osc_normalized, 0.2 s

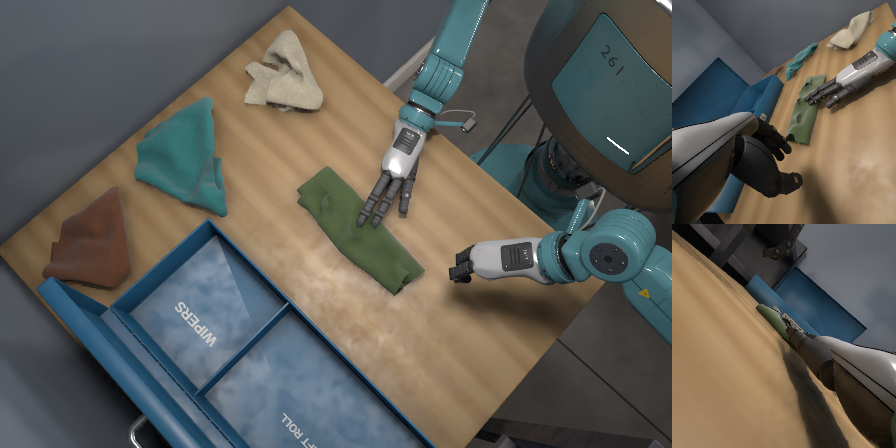R 435 -126 809, 42 20 -89, 80 38 46, 30, tips 56 104 74, 27 144 96, 4 154 102. L 428 83 954, 0 0 -100, -83 55 0, 31, tips 15 -24 124, 21 -70 125, 4 -70 125. Base. Camera 713 105 1773, -17 -24 -96, -82 57 1

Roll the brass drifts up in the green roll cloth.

[0.048, 0.009, 0.001, 0.000, 0.000, 0.000, 0.39, 0.000, 0.000, 0.000, 0.000, 0.000, 0.000, 0.000, 0.000, 0.000, 0.000, 0.000, 0.000, 0.000, 0.000, 0.000, 0.35, 0.000, 0.000, 0.000, 0.000, 0.000, 0.000, 0.000, 0.000, 0.000, 0.000, 0.000, 0.000]
